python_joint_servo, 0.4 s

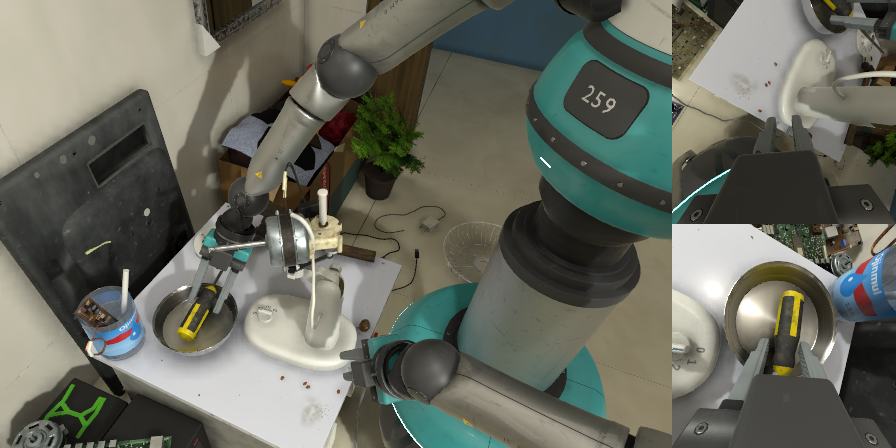R joints 31 39 -82 42 -52 11 80, 415 -324 40, 47 16 -87, 78 -54 32, 39. L joints 12 23 -68 91 33 -41 50, 238 -75 106, 12 -56 -82, -13 -83 54, 20. Torso joints 13. Camera 431 223 752, -32 -64 -70, -92 40 6
right.servo_j([0.547, 0.686, -1.440, 0.726, -0.913, 0.185, 1.404])
right.gripper.move(0.039)
left.servo_j([0.207, 0.410, -1.188, 1.584, 0.583, -0.718, 0.874])
left.gripper.move(0.020)
torso.move(0.013)

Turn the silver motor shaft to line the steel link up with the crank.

right.servo_j([0.636, 0.783, -1.646, 0.895, -0.929, 0.100, 1.574])
left.servo_j([0.215, 0.459, -1.179, 1.635, 0.614, -0.731, 0.868])
